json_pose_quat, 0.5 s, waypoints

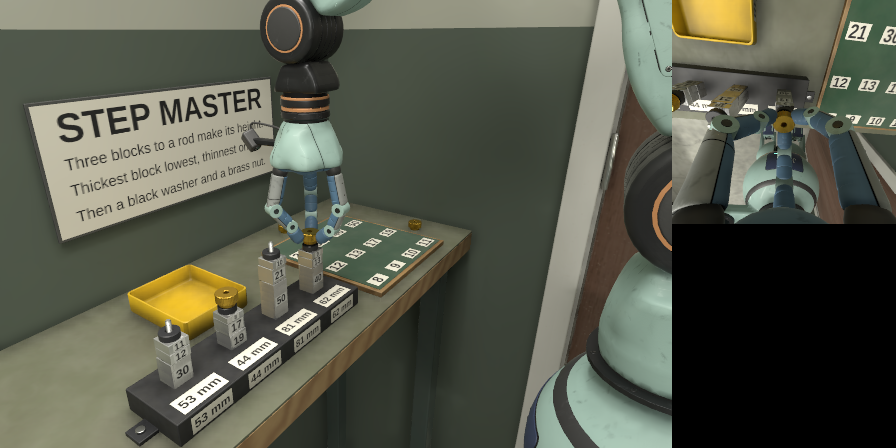R 376 34 107, -1 0 -100, -41 -91 0, 19, tips 0 -17 146, 15 10 146, -15 9 146. Base. Camera 12 482 354, 54 -75 -38, -82 -58 -1
{"arm": {"position": [0.376, 0.034, 0.107], "rotation": [0.000, 0.977, -0.211, -0.003], "gripper": 0.019, "thumb": [0.000, -0.017, 0.146], "index": [0.015, 0.010, 0.146], "middle": [-0.015, 0.009, 0.146]}, "base": [0.000, 0.000, 0.000]}

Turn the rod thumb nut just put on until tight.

{"arm": {"position": [0.377, 0.034, 0.107], "rotation": [-0.004, 0.809, -0.587, -0.001], "gripper": 0.018, "thumb": [0.000, -0.019, 0.146], "index": [0.016, 0.010, 0.146], "middle": [-0.016, 0.010, 0.146]}}
